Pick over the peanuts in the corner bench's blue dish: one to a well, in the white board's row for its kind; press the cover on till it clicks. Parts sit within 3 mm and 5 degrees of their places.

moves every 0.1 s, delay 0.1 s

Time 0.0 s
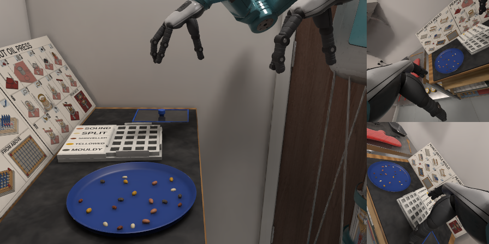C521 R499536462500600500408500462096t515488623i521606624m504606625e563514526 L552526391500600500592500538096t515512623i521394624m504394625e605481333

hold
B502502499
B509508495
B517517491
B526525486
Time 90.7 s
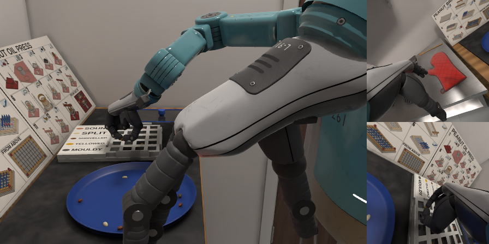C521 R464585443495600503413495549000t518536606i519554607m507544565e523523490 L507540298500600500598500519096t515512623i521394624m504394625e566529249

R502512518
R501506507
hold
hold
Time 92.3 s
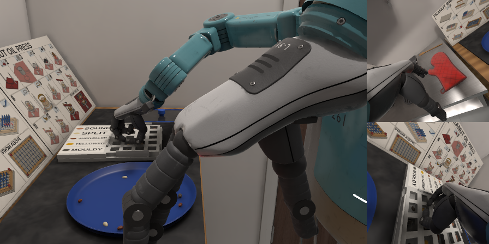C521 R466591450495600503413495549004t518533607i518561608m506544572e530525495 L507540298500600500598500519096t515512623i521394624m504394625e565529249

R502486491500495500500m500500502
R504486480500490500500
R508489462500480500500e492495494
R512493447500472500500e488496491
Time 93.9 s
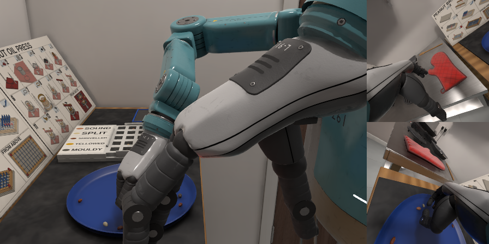C521 R482591374496600496436495423004t518534607i518561608m506543574e507525466 L507540298500600500598500519096t515512623i521394624m504394625e565529249

hold
hold
R502507499
R504514497
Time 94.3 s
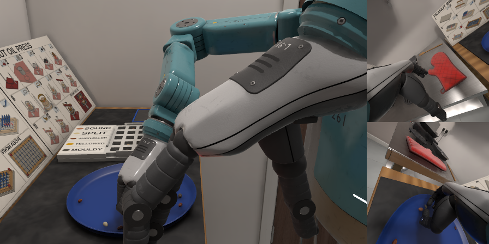C521 R482592374496600496436494423004t518534607i518561608m506543574e506526465 L507540298500600500598500519096t515512623i521394624m504394625e565529249

R503513497
R501507498
hold
R500501500
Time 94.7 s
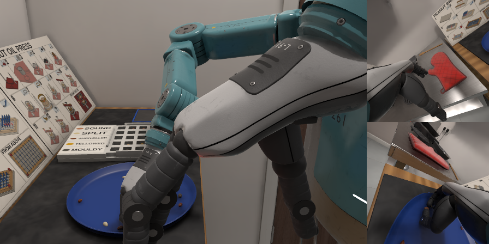C521 R483596373496600496436494423004t518534607i518561608m506543574e506530464 L507540298500600500598500519096t515512623i521394624m504394625e565529249

Rt500502500i500497500
Rt500504500i501495500
hold
Ri501495500
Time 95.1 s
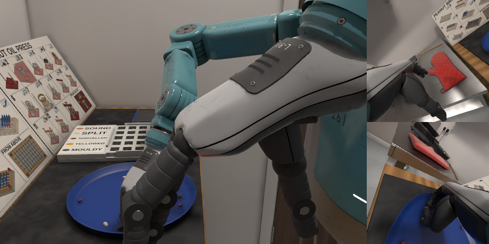C521 R483596373496600496436494423000t518536606i519558608m506543574e506530464 L507540298500600500598500519096t515512623i521394624m504394625e565529249

Rt500497500i500499500
Rt500499499i500498499m500500499
Rt500501498i500498498m500500497
hold
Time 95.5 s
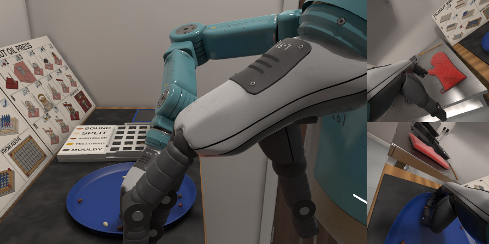C521 R483596373496600496436494423000t518535606i519555608m506543574e506530464 L507540298500600500598500519096t515512623i521394624m504394625e565529249

Rt500503499i500497499m500500497
R500498500m500500497
R500496500m500500497
R499493501i501497498m500500497
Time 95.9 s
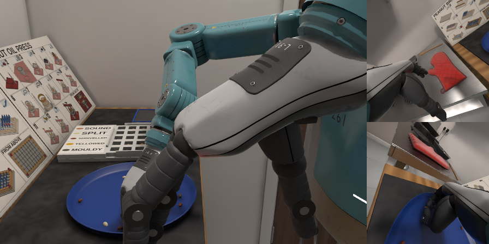C521 R483596373496600496436494423000t518536605i519555608m506544570e506530464 L507540298500600500598500519096t515512623i521394624m504394625e565529249

R498492502t500503499i501496498m500500497
R497491503m500500497
R497491503
R499494502m500501498
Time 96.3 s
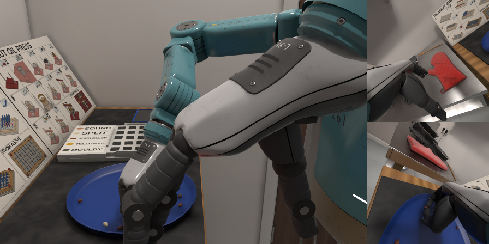C521 R482592374496600496436494423000t518537606i519555608m506544566e506528465 L507540298500600500598500519096t515512623i521394624m504394625e565529249

hold
R500500500
hold
R499498502
R497489509500502500500
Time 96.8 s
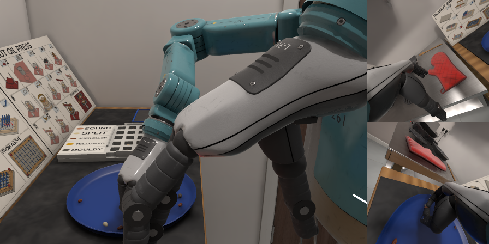C521 R482591374496600496436494423000t518537606i519554608m506545565e507527466 L507540298500600500598500519096t515512623i521394624m504394625e565529249

R495480520500505500500e507484518
R490483538501508499500e514484529
R486491554500512499500e524490541
R484496561500514500500e529495542
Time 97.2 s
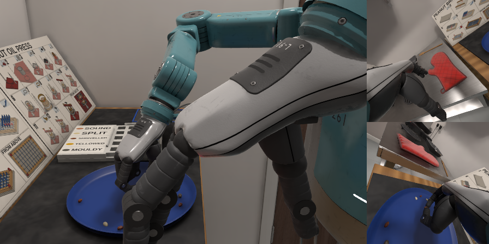C521 R479585386496600497430495429000t518537606i519554608m506545565e510522473 L507540298500600500598500519096t515512623i521394624m504394625e565528249

R484496562500514500500e532495540
R484497562501513500500e533495536
R483498562501513500500
R483500562500514500500
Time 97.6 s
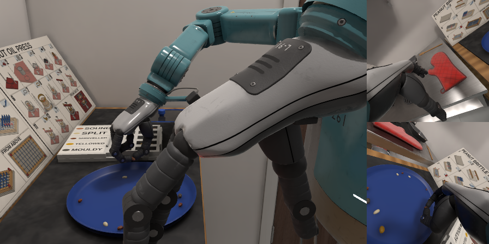C521 R472583413495600497417495445000t518537606i519554608m506545565e524520490 L507540298500600500598500519096t515512623i521394624m504394625e565529249

R483500562500514500500
R484501562500514500500
R484502562501514500500
R484503562501514500500
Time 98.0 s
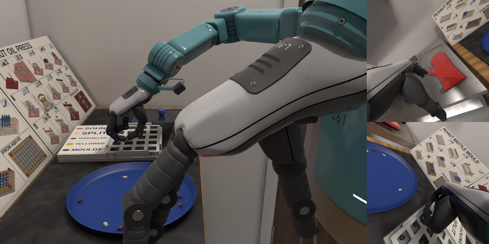C521 R465584439495600498407494463000t518537606i519554608m506545565e538520500 L507540298500600500598500519096t515512623i521394624m504394625e565529249

R483503561500514500500
R484503561500514500500
R485505559500513500500
R488510546501510500500
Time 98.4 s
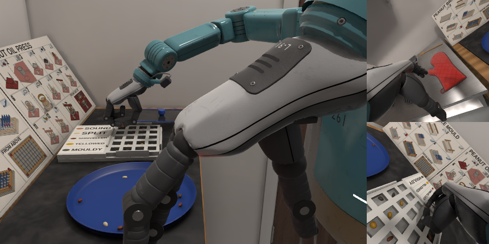C521 R459585465495600499402495483000t518537606i519554608m506545565e546520504 L507540298500600500598500519096t515512623i521394624m504394625e565529249

R492513529501507500500
R496510513
hold
R500500500
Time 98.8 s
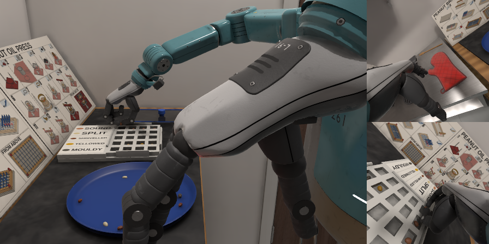C521 R456589476495600499401495491000t518537606i519554608m506545565e547520505 L507540298500600500598500519096t515512623i521394624m504394625e565529249

hold
R500501500
R500504500
R500508500t500502500i500497498
R500506500t500501500i500499499
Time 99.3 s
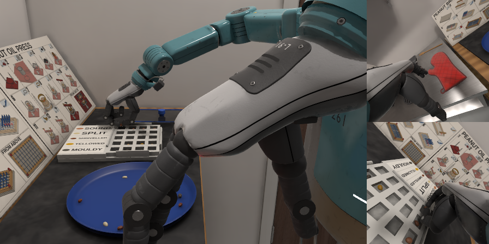C521 R456590476495600500401495491000t518537606i519554608m506545565e547520505 L507540298500600500598500519096t515512623i521394624m504394625e565529249

Rt500499500i500501500
Rt500499500i500502500
Rt500498500i500502500
R500500500t500497500i499505500m500499504
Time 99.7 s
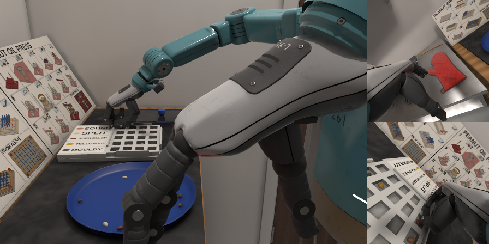C521 R456591476495600500401495491000t518536606i519556608m506545565e547521505 L507540298500600500598500519096t515512623i521394624m504394625e565529249

Rt500498500m500500506
Rm500499507
R500499500m500500502
R500494500m500500502
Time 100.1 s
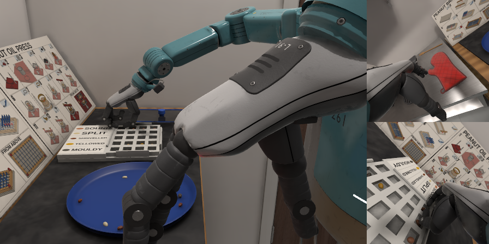C521 R456591476495600500401495491004t518534606i518560608m506543571e547521505 L507540298500600500598500519096t515512623i521394624m504394625e565529249

R501489498t500498501i500502500m500500502
R505486492500503500500
R511487482500508500500i500501500m500500502
R521490467500515500500m500500502
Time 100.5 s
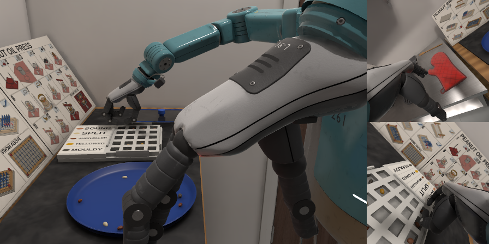C521 R458587474495600500400495494006t518532607i518562608m506543573e548520505 L507540298500600500598500519096t515512623i521394624m504394625e565529249

R529493453500522500500e489498496
R532495447500525500500e477498490
R532495446500525500500e464500482
R533499446500525500500e453504472
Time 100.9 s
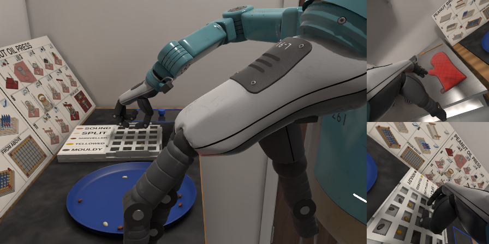C521 R470584454495600501403494525006t518532607i518562608m506543574e544519504 L507540298500600500598500519096t515512623i521394624m504394625e565528249

R533500445500525499500e445505462
R534502445500525499500e441507450
R534504445500525499500e442510438
R534506444500525499500e446505427
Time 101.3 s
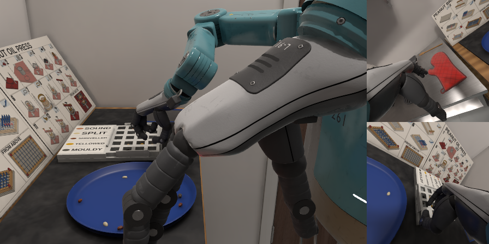C521 R483584432495600502419494558006t518532607i518562608m506543574e523521489 L507540298500600500598500519096t515512623i521394624m504394625e565529249

R533508446501524498500e454497421
R526515459501518498500e470496433
R517522474501512499500e483498453
R508517488500506499500e493500475
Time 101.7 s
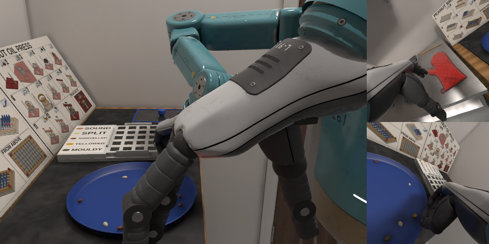C521 R495588412496600504439494579006t518532607i518562608m506543574e504522460 L507540297500600500598500519096t515512623i521394624m504394625e565528249

R502506496500502499500e498499492
hold
hold
R497508498e498498496
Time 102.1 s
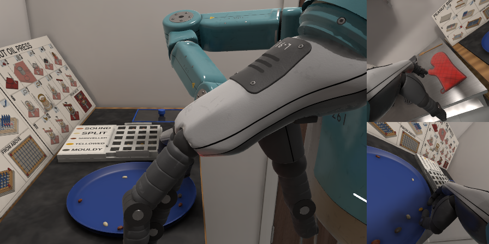C521 R496591410497600504442495581006t518532607i518562608m506543574e502522454 L507540298500600500598500519096t515512623i521394624m504394625e566528249

R495514497e497496491
R496512498e498498493
R498507499e500500497
R500503500
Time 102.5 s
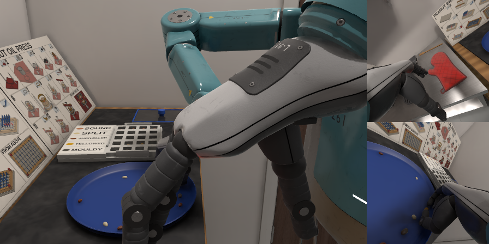C521 R494596409497600505442495581006t518532607i518562608m506543574e501521451 L507540298500600500598500519096t515512623i521394624m504394625e565529249

hold
hold
Rt500503500i500497500
Rt500505500i501495500
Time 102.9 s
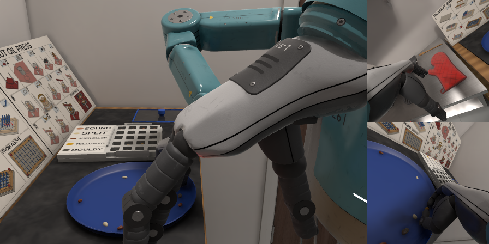C521 R495596409497600504442495581006t518532607i518562608m506543574e501521451 L507540298500600500598500519096t515512623i521394624m504394625e566528249

Ri501495500
Ri501495500
Rt500497500i500499500
Rt500499499i500498499m500500499
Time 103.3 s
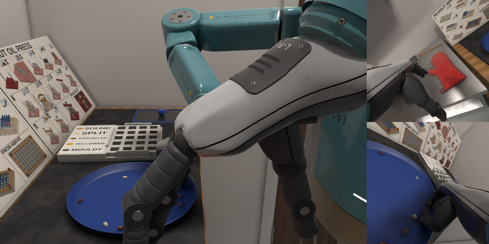C521 R495596409497600504442495581000t518536607i519557609m506543574e501521451 L507540298500600500598500519096t515512623i521394624m504394625e566528249

Rt500501498i500497498m500500497
Ri500497498
Rt500503499i500496498m500500497
R500498500m500500497
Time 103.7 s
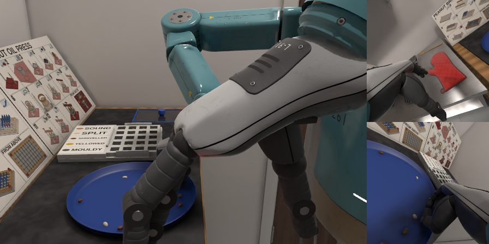C521 R495596409497600504442495581000t518536605i519555607m506543572e501521451 L507540298500600500598500519096t515512623i521394624m504394625e566528249

R500496500t500500501i500500501m500500503
R502494501t500503502i500498502
R503493502t500503501
R503491502t500504500
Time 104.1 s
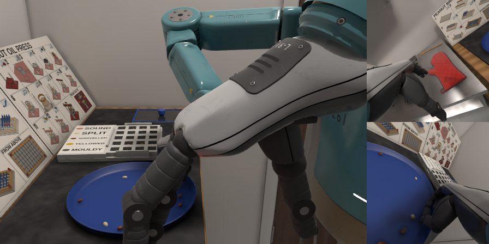C521 R495594409497600504442495581000t518538606i519553608m507543573e501520451 L507540298500600500598500519096t515512623i521394624m504394625e566528249

Rt500502500i500499500
Rt500502499i500497498m500500499
R500500500t500503498i501495497m500500497
Ri501496497m500500498
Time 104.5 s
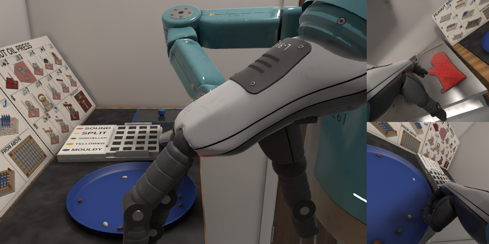C521 R496592410497600504442495581000t518540606i519552608m507543573e502519452 L507540298500600500598500519096t515512623i521394624m504394625e566528249

R502499501t500502499i500498499m500500498
R504497503t500498500i499503500m500500501
R505495505t500494500i499508500m500500502
R506495506t500494501i499509500
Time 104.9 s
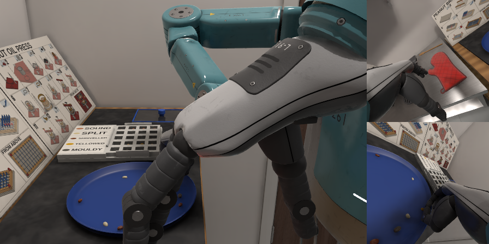C521 R497591411497600504442495581000t517539606i519553608m507543572e502519453 L507540298500600500598500519096t515512623i521394624m504394625e566528249

R505497504t500495500m499500502
R502498502
hold
R500500500
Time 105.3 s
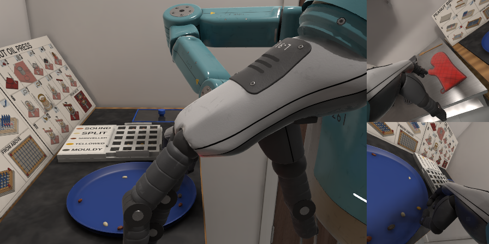C521 R498590412497600504442495581004t517533606i518560608m506543574e502518455 L507540298500600500598500519096t515512623i521394624m504394625e566528249

hold
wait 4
R495490492500496500500t500498500i500502500e498483492
R489482482500491500500e497473486
R481484467500483500500e497478479
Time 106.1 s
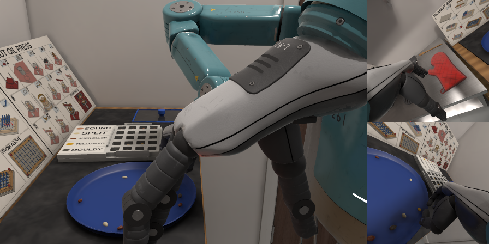C521 R497588410497600504439495579005t517532606i518561608m506543574e502516453 L507540298500600500598500519096t515512623i521394624m504394625e566528249

R474492455500476500500e497488474
R469496449500473500500e497492473
R469499447500472500500e498495474
R469502447499471500500e498503479
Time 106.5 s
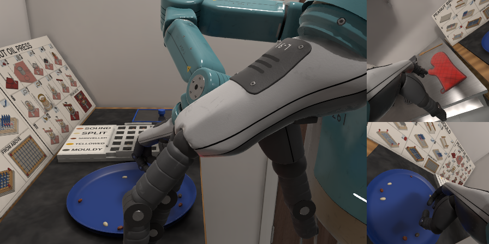C521 R486584391496600504416495554006t517532606i518562608m506543574e500509443 L507540298500600500598500519096t515512623i521394624m504394625e566528249

R470505449499473501500
R477515461499479501500
R485521474499486501500
R493517488499493500500
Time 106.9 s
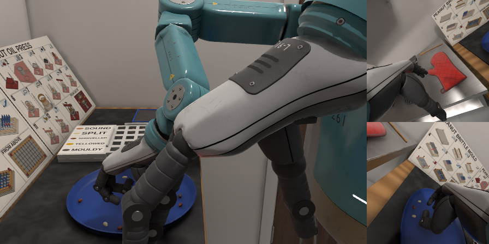C521 R474588373495600502403495523007t517532606i518562608m506543574e499511434 L507540298500600500598500519096t515512623i521394624m504394625e565529249

hold
hold
hold
hold
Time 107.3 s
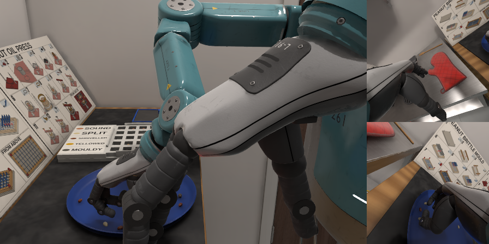C521 R473591371495600501402495519007t517532606i518562608m506543574e499514432 L507540298500600500598500519096t515512623i521394624m504394625e565529249

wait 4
R501485508499500499500t500495501i499505500
R502472518499500496500t499489501i498511500
R503476534499500493500t498485501i498515500e504480540
R504489547498500490500t497484507i497517508e508487551
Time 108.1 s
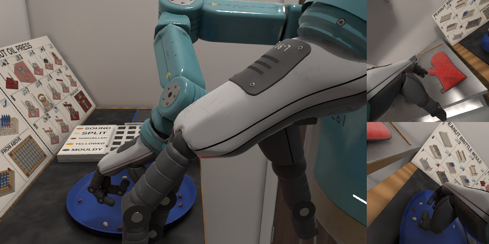C521 R474585374497600500402497519014t517527607i517567608m506543574e500511438 L507540298500600500598500519096t515512623i521394624m504394625e565529249

R504497554498501489500t498485514i498517517e512493558
R505500555498501488500t499485515i499514515e516499556
R505503554498500488500t503490510e520501554
R505504552498500489500t502495505e523501549
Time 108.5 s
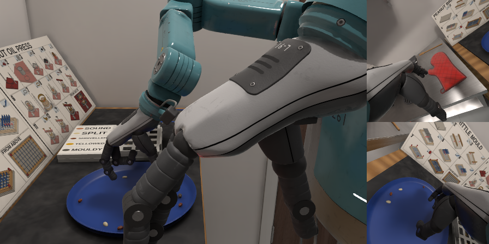C521 R477583396512599497403513520045t515507620i514590624m506543574e505507461 L507540298500600500598500519096t515512623i521394624m504394625e566529249

R504504540499500492500
R503502525499500494500
R501502512t498500499
hold
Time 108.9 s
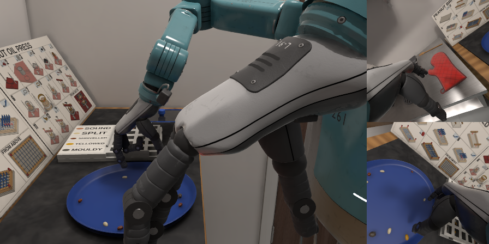C521 R479584412524597494405525519050t517502625i515592625m506543574e513508477 L507540298500600500598500519096t515512623i521394624m504394625e566528249

hold
Rt500499500
R500501500
R500506500
R500512500501500500500
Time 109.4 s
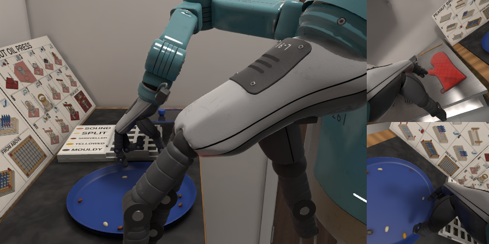C521 R479584413525597494405526519051t515502624i515592625m506543574e514508478 L507540298500600500598500519096t515512623i521394624m504394625e566528249

R500511500
R500507499
R500504498
R500502496
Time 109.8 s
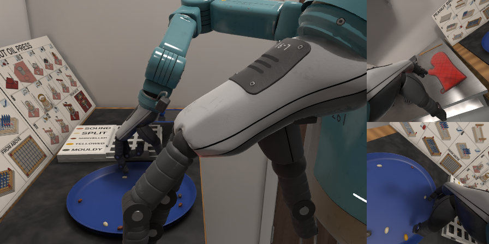C521 R479588413525597495405526519051t515501624i515592625m506543574e513510477 L507540298500600500598500519096t515512623i521394624m504394625e566528249

R500500495
R500500495
R499500495
R499500494i501500500
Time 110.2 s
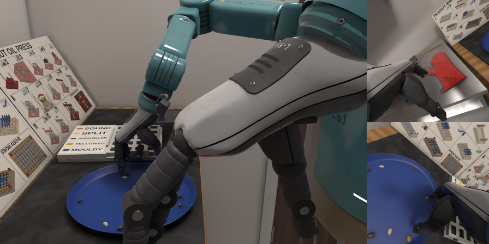C521 R479589412525597495405526519051t515501624i515592625m506543574e512510475 L507540298500600500598500519096t515512623i521394624m504394625e566528249

R500500494
R500499495
R500496498
R500492501
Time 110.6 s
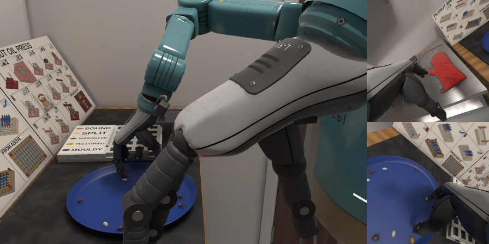C521 R479588409525597495405526519051t515501624i516592625m506543574e510510473 L507540298500600500598500519096t515512623i521394624m504394625e566528249

R500488501
R500486500
R500490500
hold
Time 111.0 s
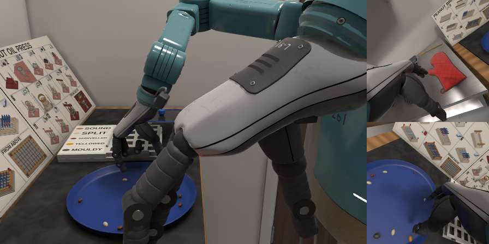C521 R479584409525597495405526519051t515501624i516592625m506543574e511508474 L507540298500600500598500519096t515512623i521394624m504394625e566528249

hold
hold
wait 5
R500500492e496498493
R499500482e491496483
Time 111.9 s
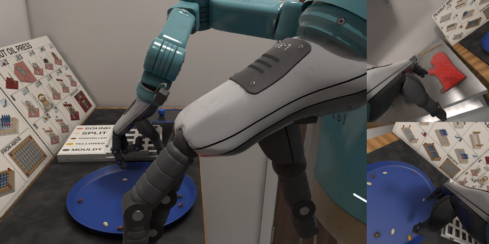C521 R479583409525597495405526519051t515501624i516592625m506543574e511508474 L507540298500600500598500519096t515512623i521394624m504394625e566528249

R496500467e485497470
R495499455e482498459
R495499448e482500451
R495500447e485503449
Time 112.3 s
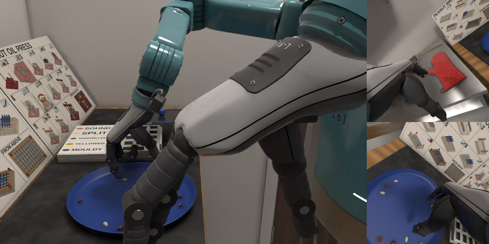C521 R477583397525597495405526519051t515501624i516592625m506543574e505507462 L507540298500600500598500519096t515512623i521394624m504394625e566528249

R495502447e489505450
R496502449e493506452
R497503461e496506462
R498503476e499503478
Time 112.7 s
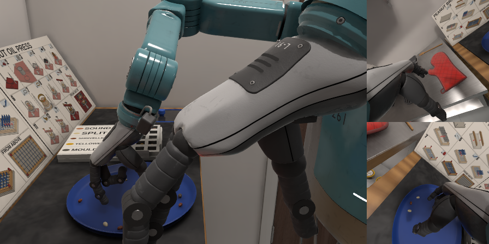C521 R475583374526597495405526519051t515501624i516592625m506543574e500509441 L507540298500600500598500519096t515512623i521394624m504394625e566528249

R499502489
hold
hold
hold
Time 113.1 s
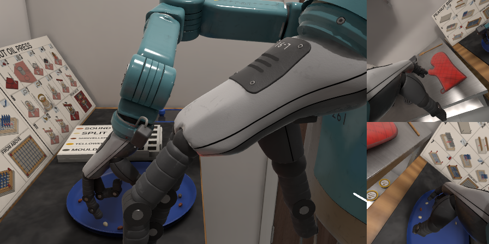C521 R474584368525597495405526519051t515501624i516592625m506543574e500510434 L507540298500600500598500519096t515512623i521394624m504394625e566528249

R499506501
R499512501
R499512500
R500507500
